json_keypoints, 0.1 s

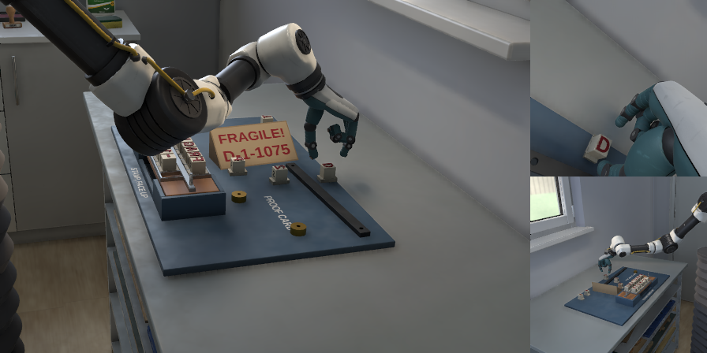R 465 -584 72, 0 0 -100, 50 -87 0, 28, tips 15 17 124, 15 76 125, 6 44 74, -9 41 66, -21 40 59. Base. Camera -733 -689 548, 90 17 -41, 20 -98 5
{"arm": {"points": [465.6, -584.0, 191.7, 453.3, -563.2, 71.8, 477.0, -604.4, 71.6], "thumb": [15.1, 17.3, 124.1], "index": [15.1, 76.1, 125.5], "middle": [6.0, 43.8, 74.3], "ring": [-9.4, 40.5, 65.6], "little": [-21.1, 39.5, 59.2]}, "base": [0.0, 0.0, 0.000]}

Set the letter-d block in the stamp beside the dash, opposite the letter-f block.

{"arm": {"points": [466.7, -584.0, 187.8, 455.5, -565.4, 67.9, 476.9, -602.5, 67.8], "thumb": [15.1, 22.3, 124.0], "index": [15.1, 71.1, 125.5], "middle": [6.0, 44.0, 74.5], "ring": [-9.5, 40.7, 65.6], "little": [-20.9, 39.5, 59.3]}}
